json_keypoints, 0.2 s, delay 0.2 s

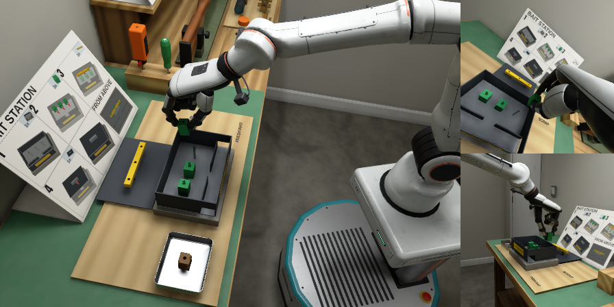R 673 -196 163, 7 -3 -100, 93 -35 7, 3, tips 21 59 176, 22 102 177, 9 65 89, -15 61 79, -31 59 72. Base. Camera 740 451 852, -17 -60 -78, -98 20 6
{"arm": {"points": [664.8, -192.8, 283.0, 661.8, -192.1, 162.5, 683.4, -200.1, 164.2], "thumb": [20.9, 58.8, 175.8], "index": [21.8, 101.9, 177.5], "middle": [9.1, 64.5, 88.8], "ring": [-14.6, 61.1, 79.3], "little": [-31.1, 59.3, 72.0]}, "base": [0.0, 0.0, 0.000]}

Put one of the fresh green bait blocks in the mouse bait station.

{"arm": {"points": [651.5, -165.8, 269.3, 648.3, -164.9, 148.9, 666.9, -172.4, 150.0], "thumb": [22.3, 69.1, 172.3], "index": [22.8, 93.2, 176.2], "middle": [9.1, 64.5, 88.7], "ring": [-14.6, 60.9, 79.3], "little": [-30.3, 58.8, 72.4]}}
